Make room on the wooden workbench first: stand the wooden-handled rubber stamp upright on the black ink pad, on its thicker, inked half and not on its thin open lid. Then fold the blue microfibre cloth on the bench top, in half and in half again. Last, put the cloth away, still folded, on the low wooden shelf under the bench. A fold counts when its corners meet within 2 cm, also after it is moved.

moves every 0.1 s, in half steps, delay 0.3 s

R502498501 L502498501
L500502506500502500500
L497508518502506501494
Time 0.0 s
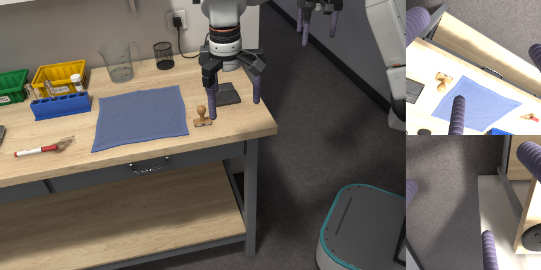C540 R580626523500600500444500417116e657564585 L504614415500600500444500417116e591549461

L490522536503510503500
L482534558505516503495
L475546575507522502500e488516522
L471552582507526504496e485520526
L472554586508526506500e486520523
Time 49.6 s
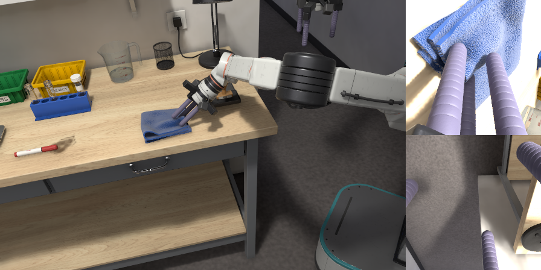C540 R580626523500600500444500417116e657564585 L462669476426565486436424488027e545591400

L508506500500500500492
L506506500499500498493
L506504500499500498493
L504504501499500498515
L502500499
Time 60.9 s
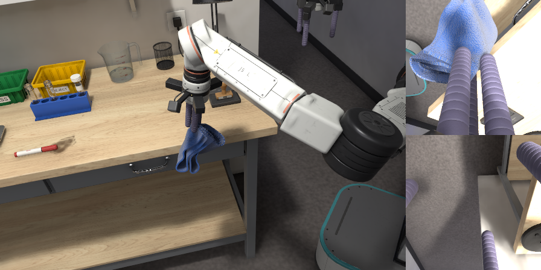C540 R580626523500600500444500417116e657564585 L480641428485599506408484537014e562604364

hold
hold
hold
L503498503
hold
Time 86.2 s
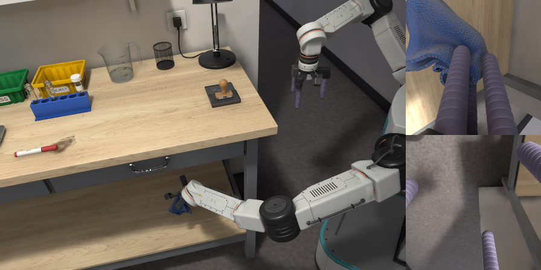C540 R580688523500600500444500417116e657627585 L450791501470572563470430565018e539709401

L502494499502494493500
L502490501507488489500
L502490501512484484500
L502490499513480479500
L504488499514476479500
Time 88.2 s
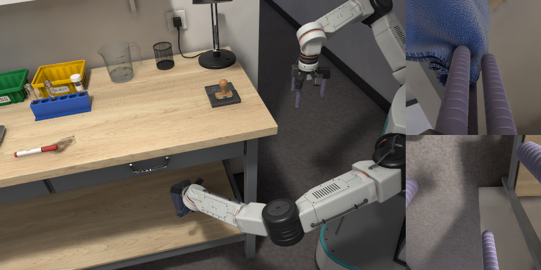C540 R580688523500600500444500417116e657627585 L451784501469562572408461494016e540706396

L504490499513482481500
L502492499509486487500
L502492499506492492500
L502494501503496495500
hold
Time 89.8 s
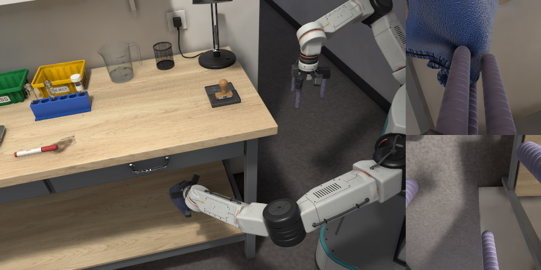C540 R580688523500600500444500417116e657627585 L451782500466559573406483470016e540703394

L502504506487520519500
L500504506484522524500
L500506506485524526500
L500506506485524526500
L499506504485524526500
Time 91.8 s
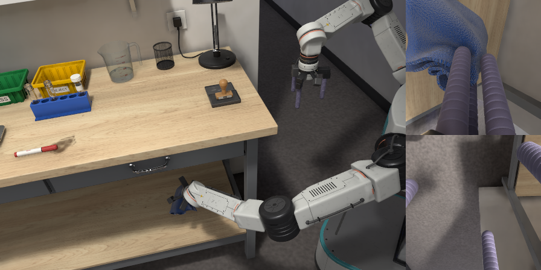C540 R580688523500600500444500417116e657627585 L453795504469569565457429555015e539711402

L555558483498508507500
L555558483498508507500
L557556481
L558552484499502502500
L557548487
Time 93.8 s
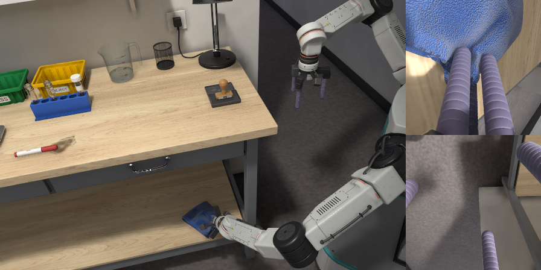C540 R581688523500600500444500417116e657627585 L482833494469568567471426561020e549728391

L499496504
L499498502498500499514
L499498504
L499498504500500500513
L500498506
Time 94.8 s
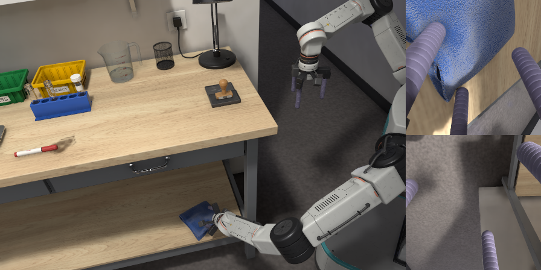C540 R581688523500600500444500417116e657627585 L481831496468568566472427562081e547725393

L454436487e502486485
L435440480500500500508e501500496
L427448474
L423452475500500500508
L422454476
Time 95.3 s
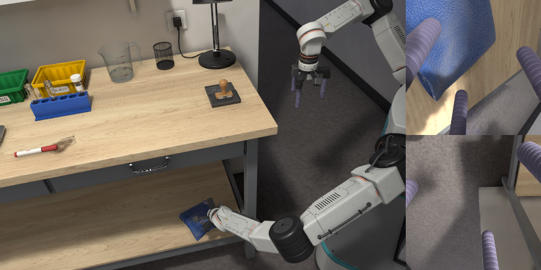C540 R581688523500600500444500417116e657627585 L475819494469568566471427562091e546719390

L423454475500500500506
L430456475
L440464481
L458474486
L477482492
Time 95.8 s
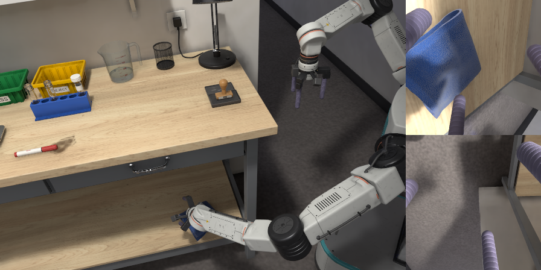C540 R580688523500600500444500417116e657627585 L453807487469569566471427562114e545720393

L488490495
hold
hold
hold
L505494490504498501500
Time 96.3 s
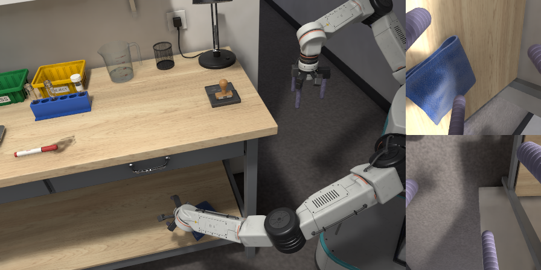C540 R580688523500600500444500417116e657627585 L443801484469569566471427562114e543719398

L509488474508496500500
L515480452516492497500
L520474435522488496500
L524470420525486494500
L524466415527486494500
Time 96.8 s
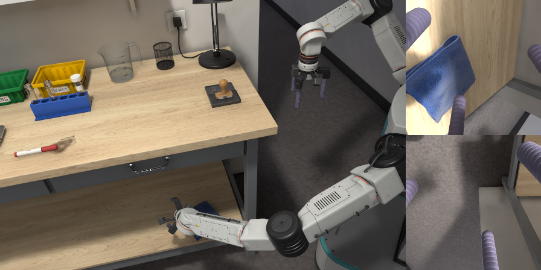C540 R580688523500600500444500417116e657627585 L444800480468566568469425558114e544719395

L525468417528486496500
L522472427526488496500
L517478445520492496500e531504463
L511484467512496498500e521504479
L506492486506498498500e508504493
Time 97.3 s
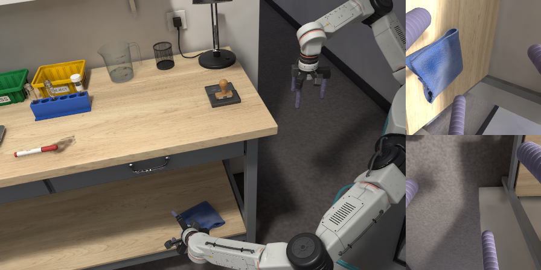C540 R581688523500600500444500417116e657627585 L450793458461550577459416534114e555718374

L503496495
hold
hold
hold
R502504501 L501502502
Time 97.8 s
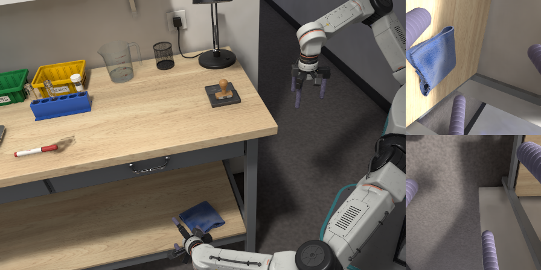C540 R580688523500600500444500417116e657627585 L452790451459545580456414526114e560717368

R502514501e498514499 L501512502e499518502
R502524499e498528499 L502522499e500530500
R502532499e498538499 L502532499e500538500
R502540499e496542499 L502540499e499544502
R502550501e494546502 L502550501e500552506
R502550501e494546502 L501546502e500550506
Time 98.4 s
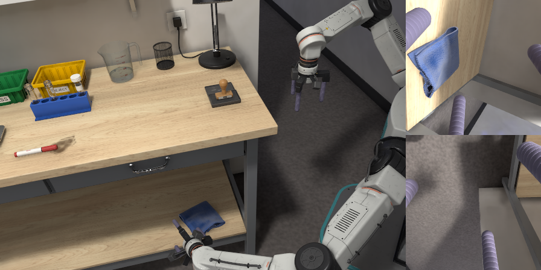C540 R580693523500600500444500417116e657630585 L452794451459545580456414526114e560721368

R502542501e498542501 L500540500e499544502
R504538501e498542499 L501536498e500542500
R504538499e498542499 L501536498e500544500
R502540499e496542499 L502538499e499544502
R502540499e496542499 L501540502e499544504
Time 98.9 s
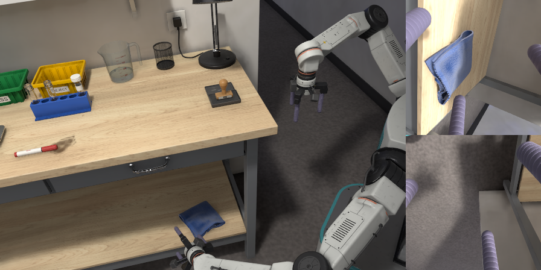C540 R580706523500600500444500417116e657642585 L452808452459545580456414526114e559733369

R502538501e498542499 L501536502e499542502
R502540501e498544499 L502538499e499544502
R502540501e498544499 L501538498e501546502
R502540499e498542499 L500540500e501546502
R502540499e498542499 L501540502e499544502
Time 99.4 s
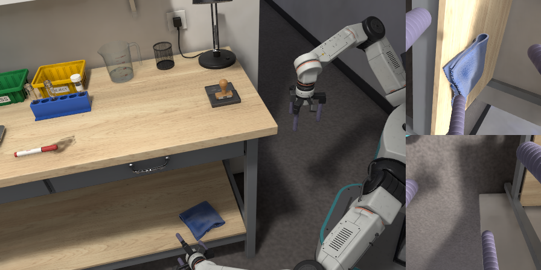C540 R581717523500600500444500417116e657653585 L452819452459545580456414526114e559745369

R502542499e496544499 L502538499e499544502
R502540501e498542499 L502536499e500544500
R502538501e498542499 L500538500e501544502
R502538499e498542499 L500538500e499544502
R502534499e498542499 L500532500e500540500
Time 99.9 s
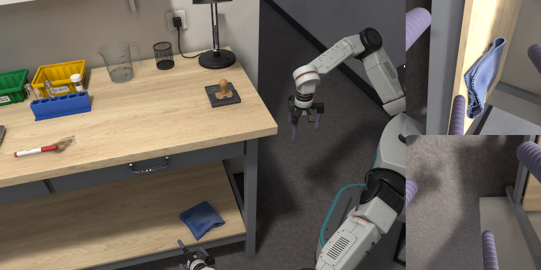C540 R581729523500600500444500417116e657665585 L452831451459545580456414526114e560756369

R502524501e499534496 L502522499e501532498
R502512501e499520496 L502510501e499520498
hold
R500500500
hold
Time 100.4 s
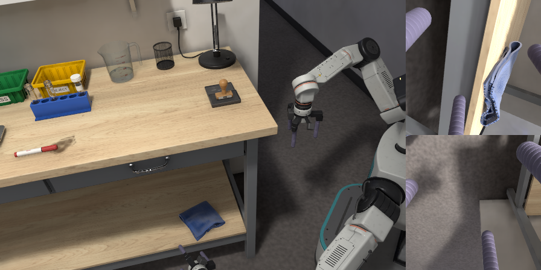C540 R581738523500600500444500417116e657676585 L452840451459545580456414526114e560767368

L500500500
hold
R498504501499500502500
R490512501497502503500
R476526503494506506495
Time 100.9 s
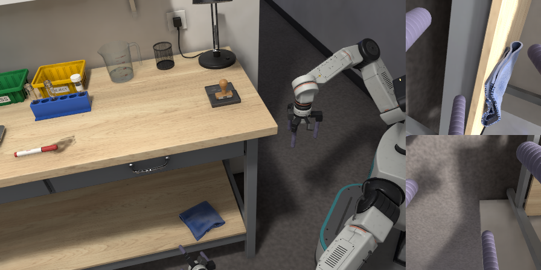C540 R580738523500600500444500417116e657677585 L452840451459545580456414526114e560767368

R456544505487510512500
R437560507482512518491
R426570506481512520500
R423574507479514521495
R423574507477516522500
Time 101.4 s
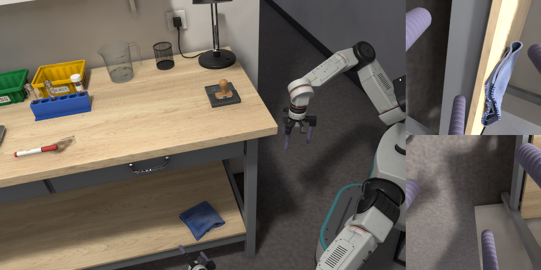C540 R573746524493600493440490420107e655682588 L452840451459545580456414526114e560768368

R421574507478516523496
R420572506478514523500
R420570504480514523496
R417570502482514522500
R415568497481514520496
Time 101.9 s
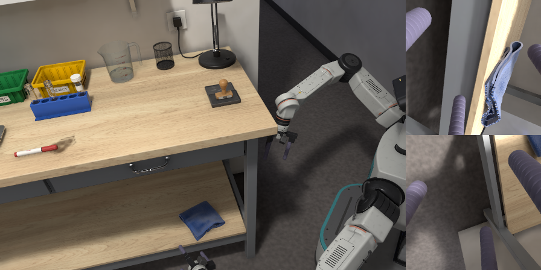C540 R551767525473593476434464434098e648700598 L452840451459545580456414526114e560768368

R414564493483512520500
R413562489487510519497
R413558483488510516500
R410556479488510514497
R409552475491508513500
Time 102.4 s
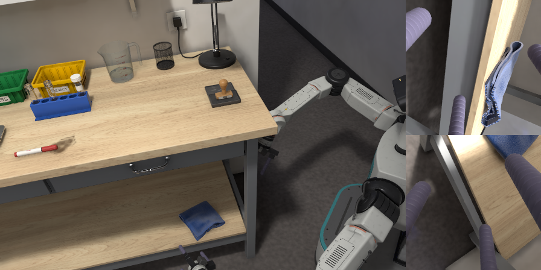C540 R528786525454582466435443449087e640719600 L452840451459545580456414526114e560767368

R410550471493506512497
R410548467493506512500
R410548467495506512500
R410546467497506509500
R412544466495506510496
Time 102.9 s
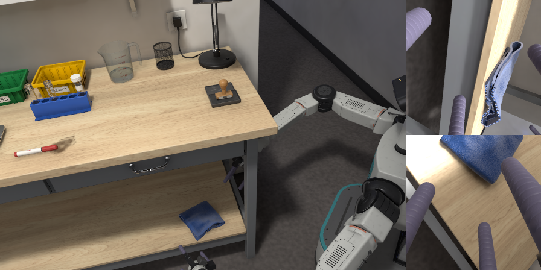C540 R503801518444574462439432459081e625736591 L452840451459545580456414526114e560767368

R419540468495506510500
R431534473497506509500
R450522482
R470512490499502504500
R488502495
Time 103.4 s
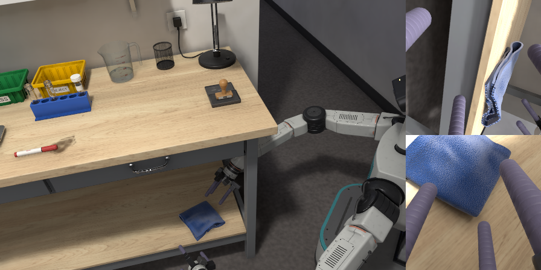C540 R480815509437568461442426466077e611751570 L452840451459545580456414526114e560767368

R498498499
hold
hold
hold
hold
R502494499
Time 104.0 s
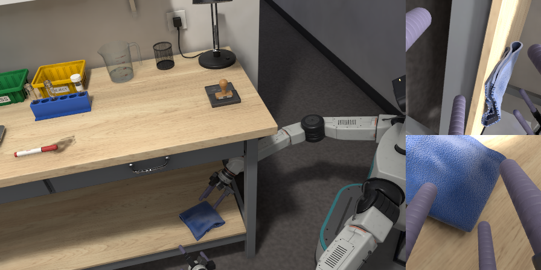C540 R474817507435566462443425467077e608757561 L452840451459545580456414526114e560767368

R504492499
hold
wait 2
R499506498500498500500
R499518496500494500503
R498536494500490500500
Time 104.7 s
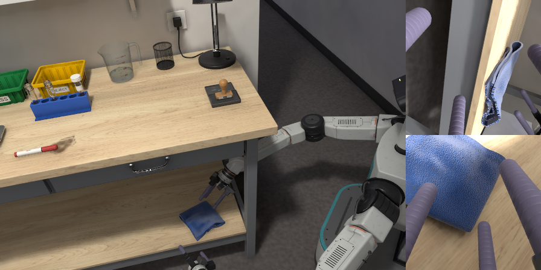C540 R474817507435566462443425467077e608756561 L452840451459545580456414526114e560767368

R498550494501488502500
R498548494501492502500
R499536498500496500500
R502522499
R502514501500500500490
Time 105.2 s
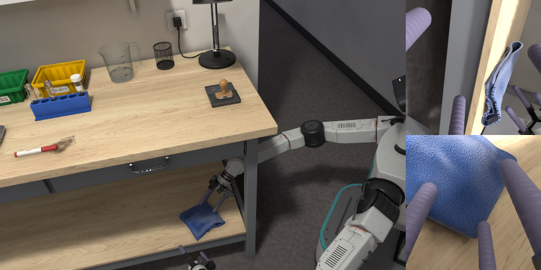C540 R473825506438566458446425463077e607763555 L452840451459545580456414526114e560767368

R504508501
R507506502500502500474
R507508504
R505506503500500500484
R506504505
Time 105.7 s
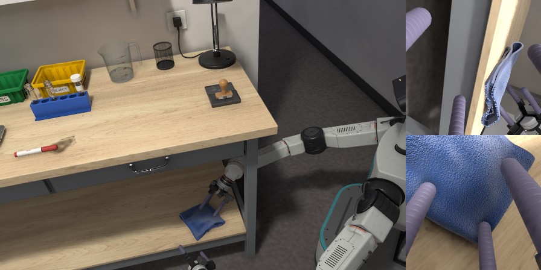C540 R473831506438566456447425462077e607767550 L452840451459545580456414526114e560767368

R507504504500500500487
R507506504
R507506502500500500490
R507506504500500500490
R506506505500500500490
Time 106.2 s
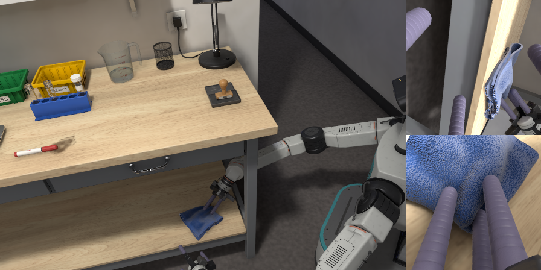C540 R474833506438566457446425462027e608768552 L452840451459545580456414526114e560767368

R506506505500500500490
R505506503500500500490
R505506503
R505504503
R505492503501500498500
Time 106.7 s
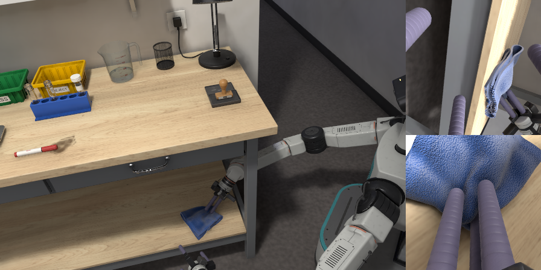C540 R475834507438565456447424462020e608769554 L452840451459545580456414526114e560767368

R506476505501500498491
R508452506503500497491
R510430505505500494492
R510416505506500492500
R513412509507500489500
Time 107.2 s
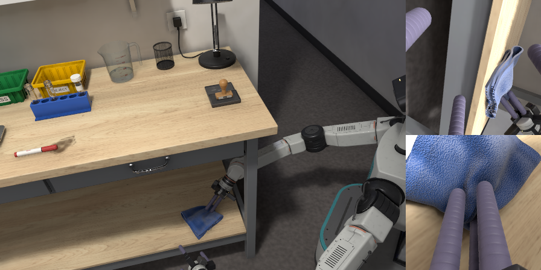C540 R476832507438565456447424462016e609767556 L452840452459545580456414526114e560768368

R516408510509500487500
R516406510510500484500
R516410510511498482500
R516416510511498482500
R512436507509500487500
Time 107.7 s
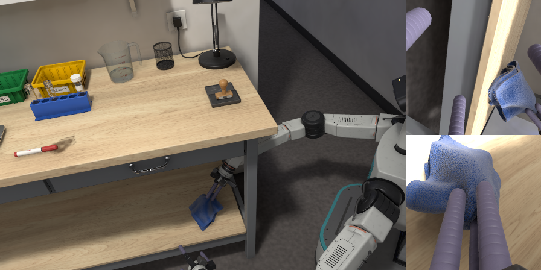C540 R478811510444573461440431458016e608750563 L452840451459545580456414526114e560767368

R509460503506500492500
R505482503
R502492501
hold
hold
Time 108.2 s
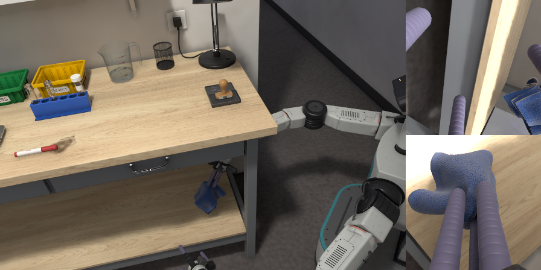C540 R482792512454583468432444452016e606735559 L452840451459545580456414526114e560767368

hold
hold
hold
hold
hold
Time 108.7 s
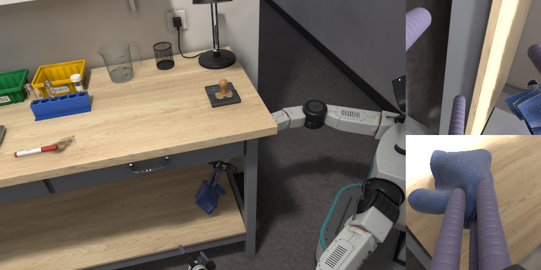C540 R482792512454583468432444452016e606734559 L452840451459545580456414526114e560767368

hold
hold
hold
hold
hold
